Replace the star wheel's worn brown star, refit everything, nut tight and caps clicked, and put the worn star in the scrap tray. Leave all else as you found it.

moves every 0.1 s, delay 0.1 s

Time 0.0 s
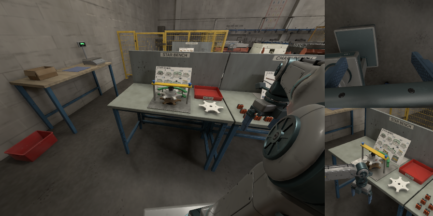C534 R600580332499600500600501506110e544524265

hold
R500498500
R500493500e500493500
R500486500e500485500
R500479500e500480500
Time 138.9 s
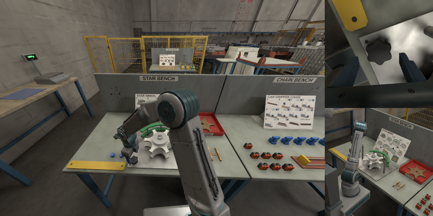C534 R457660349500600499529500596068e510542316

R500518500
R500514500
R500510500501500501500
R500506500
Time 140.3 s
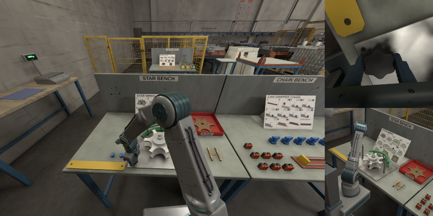C534 R457668349500600500529500596049e508544318

R501468500500497500500
R502462501500494500500
R503461502500488500500
R506462504500483499500
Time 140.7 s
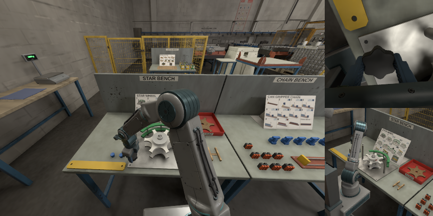C534 R457652350499600501519500598049e515538312

R510464506500482499500
R513466508500481500500
R516468510500481500500
R519470512500481500500
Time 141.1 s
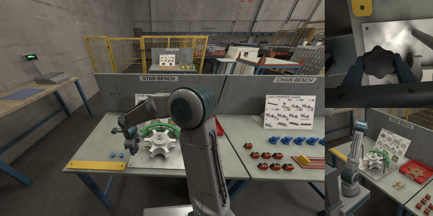C534 R462639352500600500494500600049e522533306

R520472513500481500500
R522474514500481499500
R524476515500481499500
R525477516500481500500
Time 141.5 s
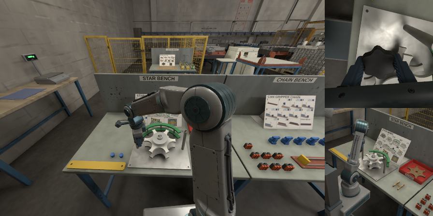C534 R471627358500600500466500594049e529531302

R526478516500481500500
R527479517500481500500
R528482518500481499500
R529486519500481499500
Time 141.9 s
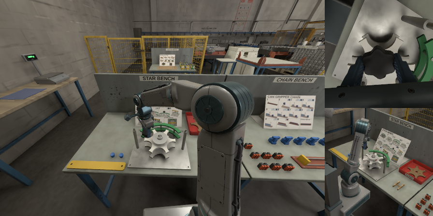C534 R482618365499600500441500581049e534530300

R530494519500481500500
R529503518500481500500
R524515515500481500500
R517526511500481500500
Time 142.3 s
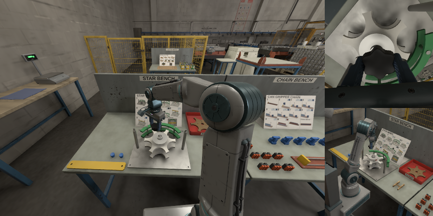C534 R495618373500600499419500558049e538531303

R509531507501482500500e510508517
R504530503501484500500
R502522501501490500500
R500513500
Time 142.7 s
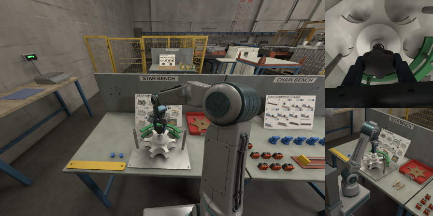C534 R498630375500600500408500539049e542534309

R500505499500500500500
hold
R500500500
R500500500
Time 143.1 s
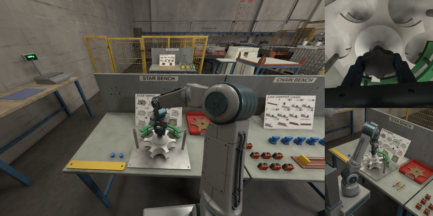C534 R498632375500600500408500539049e542534309

hold
R500501500
R500502500500500501500
R500504500
R500505500
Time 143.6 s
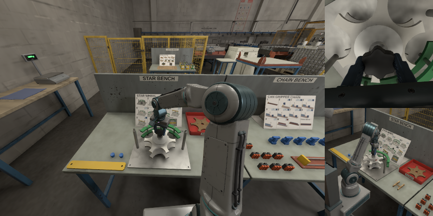C534 R498633375499600500408499539049e542534310

R500505500500500499500
R500504500
R500503500
hold
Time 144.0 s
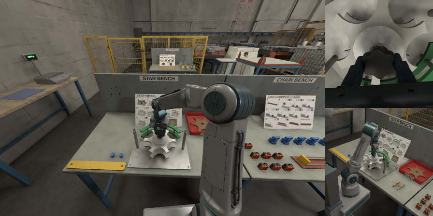C534 R498635375500600500408500539049e542535311

hold
R500500500500523500500
R500500500500546500500
R500500500500555500500
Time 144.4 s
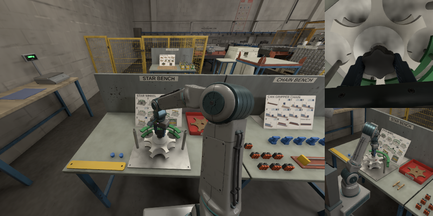C534 R498635375500600500433500574049e539534310

R500500500500555500500
R500500500500555500500
R500500500500556500500
R500500500500556501500
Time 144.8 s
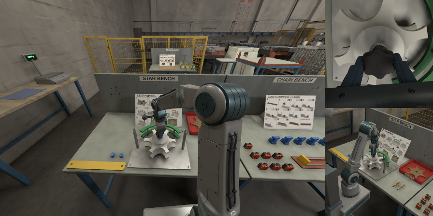C534 R498635375500600500509500600049e534533308

R500500500500555501500
R500500501500555501500
R500500501500556501500
R500500501500556501500
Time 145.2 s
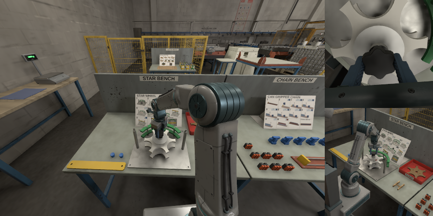C534 R498635375500600500572500569049e530532306

R500500501500555501500
R500500501500555501500
R500500501500556501500
R500500501501556501500
